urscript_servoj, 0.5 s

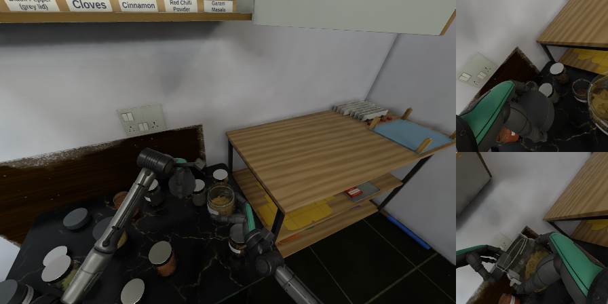R joints -1 18 -37 92 48 14 54, 467 20 897, 42 91 -1, 91 -42 1, 85, tips 15 -5 125, 21 95 125, 4 95 126, -13 95 121, -28 91 108. L joints 22 16 -19 106 8 -83 23, 529 160 932, 1 0 -100, -100 -1 -1, 85, tips 15 4 125, 21 -95 125, 4 -96 125, -13 -91 122, -27 -89 109. Torso joints 334. Base. Head 0 36. Camera 108 0 1403, 79 0 -62, 0 -100 0
servoj([-0.0094, 0.3147, -0.6400, 1.6110, 0.8410, 0.2374, 0.9495]) # right
rq_move(29) # right
set_thumb([0.015, -0.005, 0.125]) # right
set_index([0.021, 0.095, 0.125]) # right
set_middle([0.004, 0.095, 0.126]) # right
set_ring([-0.013, 0.095, 0.121]) # right
set_little([-0.028, 0.091, 0.108]) # right
servoj([0.3821, 0.2767, -0.3331, 1.8427, 0.1381, -1.4544, 0.4022]) # left
rq_move(30) # left
set_thumb([0.015, 0.004, 0.125]) # left
set_index([0.021, -0.095, 0.125]) # left
set_middle([0.004, -0.096, 0.125]) # left
set_ring([-0.013, -0.091, 0.122]) # left
set_little([-0.027, -0.089, 0.109]) # left
set_torso([0.334])
set_base([0.000, 0.000, 0.0000])
set_head([-0.0009, 0.6197])

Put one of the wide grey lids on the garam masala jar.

rq_move(69) # right
set_thumb([0.016, 0.042, 0.124]) # right
set_index([0.021, 0.063, 0.123]) # right
set_middle([0.004, 0.080, 0.124]) # right
set_ring([-0.012, 0.087, 0.122]) # right
set_little([-0.026, 0.091, 0.108]) # right
servoj([0.6543, 0.1926, -0.6329, 1.9125, -0.0016, -1.8895, 0.8788]) # left
rq_move(70) # left
set_thumb([0.017, -0.043, 0.124]) # left
set_index([0.020, -0.062, 0.123]) # left
set_middle([0.004, -0.078, 0.124]) # left
set_ring([-0.013, -0.086, 0.122]) # left
set_little([-0.027, -0.089, 0.110]) # left
set_base([0.000, 0.000, -0.0002])
